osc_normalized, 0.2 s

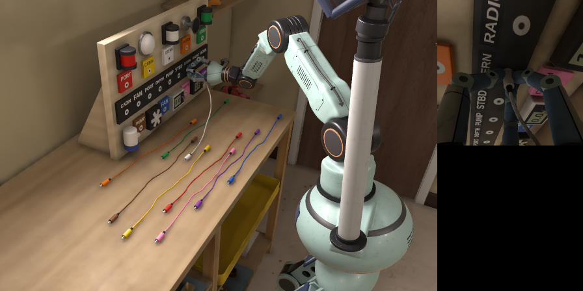R 671 -351 167, 99 3 -13, -14 26 -96, 8, tips 0 -16 144, 8 6 143, -7 6 143. Base. Camera -103 1043 877, 34 -76 -56, -90 -44 4

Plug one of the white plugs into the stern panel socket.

[0.000, 0.000, 0.000, 0.000, 0.000, 0.000, 0.82, 0.000, -0.050, 0.015, 0.053, 0.030, 0.023, -0.049, 0.030, 0.023, 0.000, 0.000, 0.000]
